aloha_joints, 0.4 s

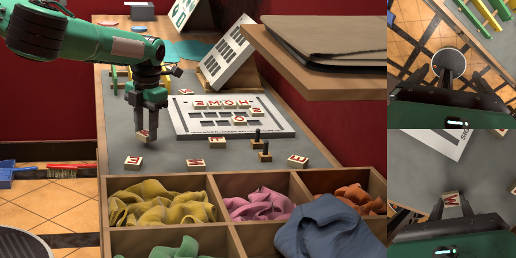R joints 72 91 -90 121 -100 74 16, 402 -484 49, 1 0 -100, 28 -96 1, 41. L joints 103 33 -79 132 110 -96 111, 359 82 284, 0 0 -100, 17 -99 0, 110. Torso joints 610. Base. Camera -250 -1805 636, 48 80 -37, 87 -50 4
[1.792, 0.568, -1.384, 2.298, 1.916, -1.668, 1.932, 1.00, 1.249, 1.583, -1.576, 2.109, -1.752, 1.283, 0.273, 0.37, 0.610, 0.000, 0.000, 0.000]

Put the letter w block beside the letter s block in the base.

[1.786, 0.569, -1.389, 2.301, 1.906, -1.664, 1.932, 1.00, 1.349, 1.474, -1.560, 2.013, -1.689, 1.390, -0.104, 0.28, 0.614, 0.000, 0.000, 0.000]
